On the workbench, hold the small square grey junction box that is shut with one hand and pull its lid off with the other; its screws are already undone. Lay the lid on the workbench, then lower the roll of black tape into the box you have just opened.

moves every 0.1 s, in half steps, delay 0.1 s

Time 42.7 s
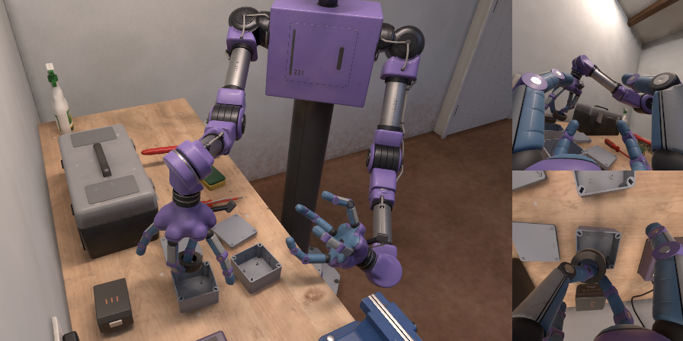C537 R468696417493599485465483408009t500486678i618500676m500514678r384500677 L543681442419442508556427539124t500572679i572500678m500429679r429500678

hold
hold
hold
hold
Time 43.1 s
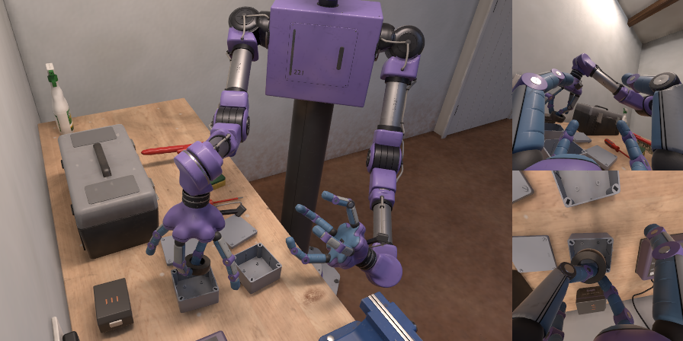C537 R471697416492598482460481411009t500486678i616500677m500514678r384500677 L543681442419442508556427539124t500572679i572500678m500429679r429500678

R500522500
R500546500
R500558500
R500554500
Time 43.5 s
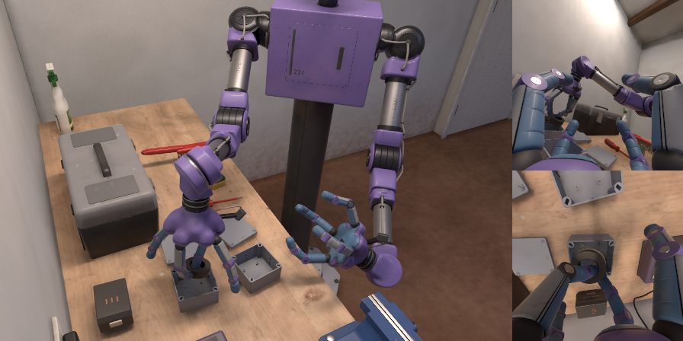C537 R471703416493598483460481410009t500486678i616500677m500514678r384500677 L543681442419442508556427539124t500572679i572500678m500429679r429500678

R500550500
R500544500
R500532500
R500526502
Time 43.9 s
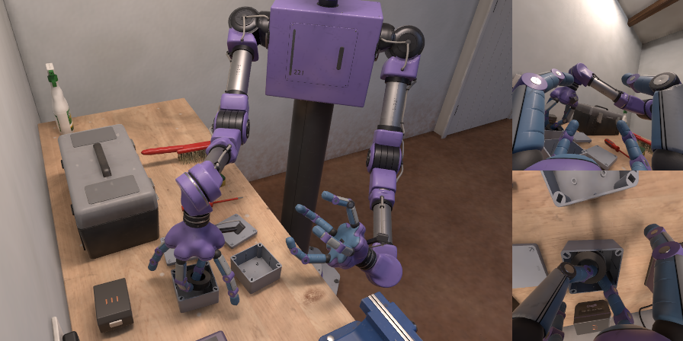C537 R471712416492598483460481410009t500486678i616500677m500514678r384500677 L543681442419442508556427539124t500572679i572500678m500429679r429500678

R500512500
R500504500
hold
hold
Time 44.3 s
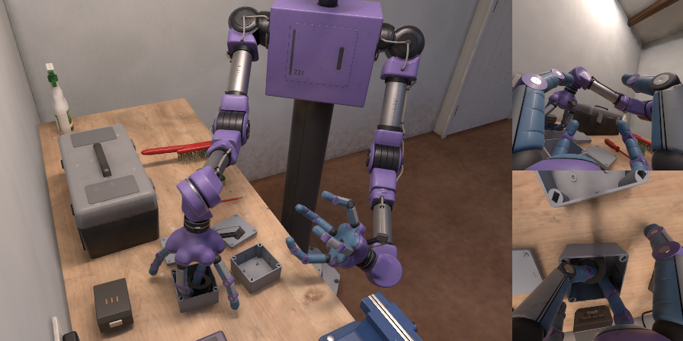C537 R471715416492598482460481410009t500486678i616500677m500514678r384500677 L543681442419442508556427539124t500572679i572500678m500429679r429500678

Rt500507496m500490494
Rt500499500m500499500
Rt500498500m500502500
Rt500497500m500503500
hold
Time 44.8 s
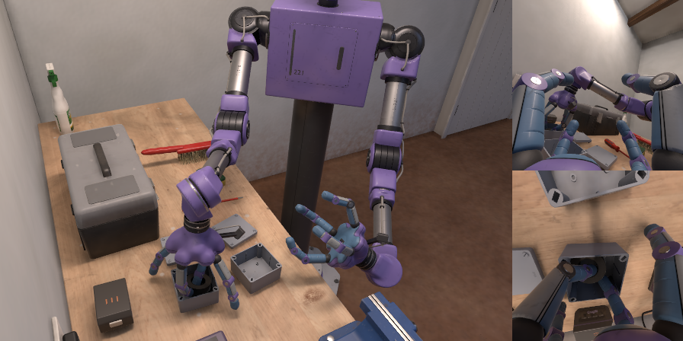C537 R471715416492598482460481410012t500484679i616500677m500515679r384500677 L543681442419442508556427539124t500572679i572500678m500429679r429500678

hold
R500490500i504500498r496500498
R500472500
R502452500t500488500i514500493m500512500r486500492
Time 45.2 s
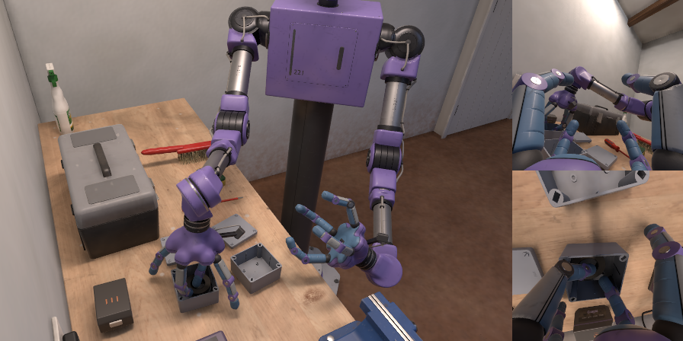C537 R471715416492598482460481410016t500482678i617500676m500517678r384500677 L543681442419442508556427539124t500572679i572500678m500429679r429500678

R500438500t500484500i517500490m500517500r481500489
R501436504494500501500i516500490m500515501r480500488
R502446512484500503500t500493500i515500489r486500490
R504454522476500504500i511500491r491500493
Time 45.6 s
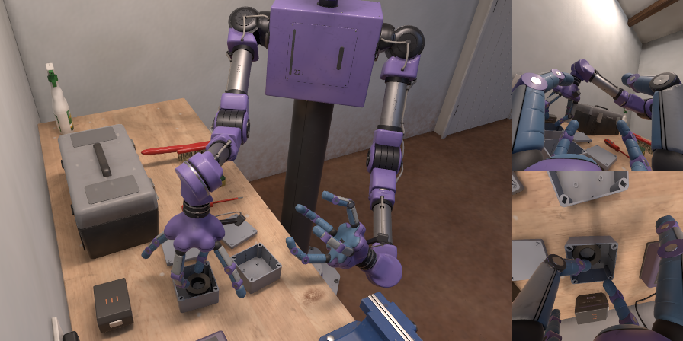C537 R471701417492597478460477411046t500467678i636500666m500532678r362500664 L543681442419442508556427539124t500572679i572500678m500429679r429500678

R503454528472500505500i507500494r494500495
R504452534472500503500i504500497
R505452540474500503500
R505454540476500503500r499500499
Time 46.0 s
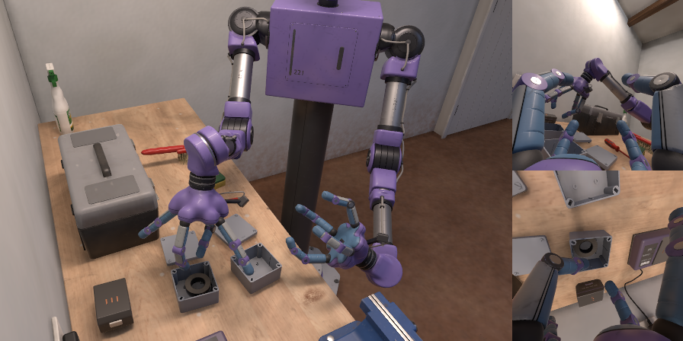C537 R472692421489592462461461417050t500465678i645500658m500534679r355500658 L543681442419443508556427539124t500572679i572500678m500429679r429500678

R505460536478500502500
R501472526484500503500
R500488512
R500498502
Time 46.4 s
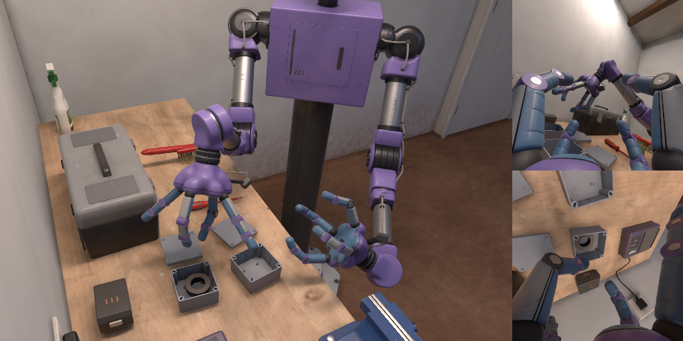C537 R473683429487584447462447424050t500465678i646500658m500534679r355500659 L543681442419443508556427539124t500572679i572500678m500429679r429500678

R500500500
hold
hold
hold
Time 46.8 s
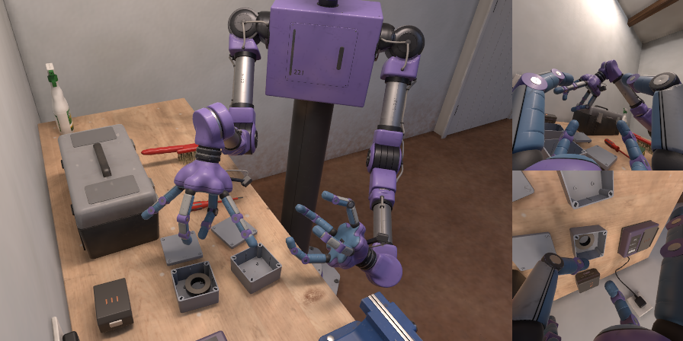C537 R473683429487584447462447424050t500465678i646500658m500534679r355500659 L543681442419442508556427539124t500572679i572500678m500429679r429500678

hold
hold
hold
hold
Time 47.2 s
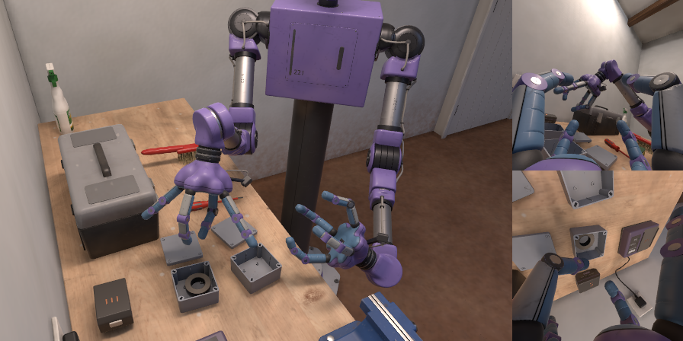C537 R473683429487584447462447424050t500465678i646500658m500534679r355500659 L543681442419442508556427539124t500572679i572500678m500429679r429500678

hold
hold
hold
hold
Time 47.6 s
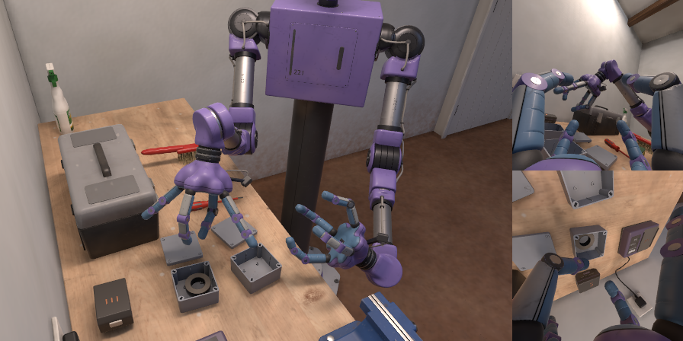C537 R473683429487584447462447424050t500465678i646500658m500534679r355500659 L543681442419442508556427539124t500572679i572500678m500429679r429500678

done
